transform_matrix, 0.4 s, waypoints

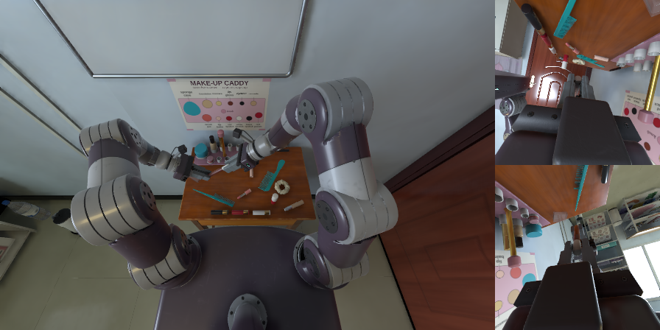R 378 73 968, -2 73 -68, -99 9 12, 19. L 380 168 896, -6 -84 -54, 100 -4 -5, 14. Base. Head 0 57. Camera 12 1 1547, 54 0 -84, 0 -100 0
right matrix: -0.150 -0.988 -0.018 0.378 -0.679 0.090 0.728 0.073 -0.718 0.122 -0.685 0.968; gripper: 0.019
left matrix: -0.019 0.998 -0.057 0.380 0.542 -0.038 -0.839 0.168 -0.840 -0.047 -0.541 0.896; gripper: 0.014
base: 0.000 0.000 0.000
head: 0.001 0.998

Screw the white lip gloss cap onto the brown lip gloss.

right matrix: 0.060 -0.998 -0.024 0.378 -0.685 -0.058 0.726 0.073 -0.726 -0.027 -0.687 0.968
left matrix: -0.019 0.998 -0.057 0.380 0.542 -0.038 -0.840 0.168 -0.840 -0.047 -0.540 0.895; gripper: 0.000
head: 0.003 0.997
